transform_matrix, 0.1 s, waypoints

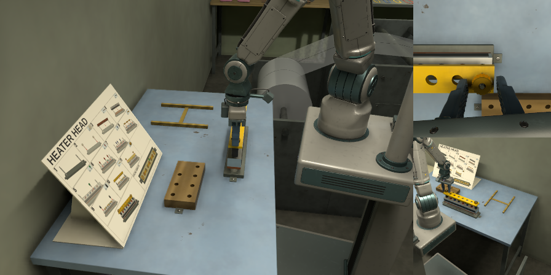R 362 154 136, 1 0 -100, -26 97 0, 38. Base. Camera 161 1023 702, 27 -80 -54, -95 -32 -1
matrix: -0.966 -0.260 0.006 0.362 -0.260 0.966 -0.002 0.154 -0.005 -0.003 -1.000 0.136; gripper: 0.038
base: 0.000 0.000 0.000

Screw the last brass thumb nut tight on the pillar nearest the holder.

matrix: -0.756 -0.654 0.007 0.361 -0.654 0.757 0.000 0.153 -0.006 -0.005 -1.000 0.134
